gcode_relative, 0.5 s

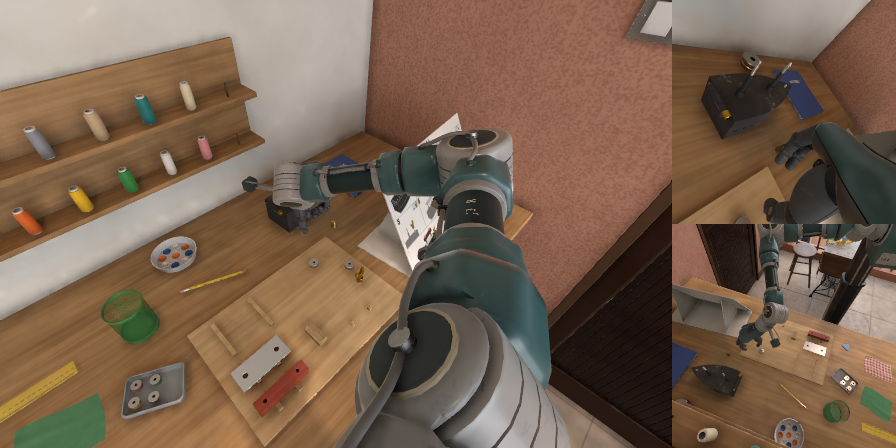R 453 -548 133, -2 -1 -100, 29 -96 0, 41, tips 15 18 125, 24 72 126, 6 74 126, -10 40 66, -21 39 60. Base. Head -60 45. Camera 94 -77 709, 36 -61 -71, -86 -51 0

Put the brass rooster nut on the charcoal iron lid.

G91 G1 X-56.2 Y3.2 Z-0.2 A0.7 B0.1 C19.7 S30.2
M100 (thumb) 0.0 2.5 -0.1
M100 (index) 0.0 -3.2 -0.9
M100 (middle) 0.0 -0.2 0.0
M100 (little) -0.3 1.1 -0.1
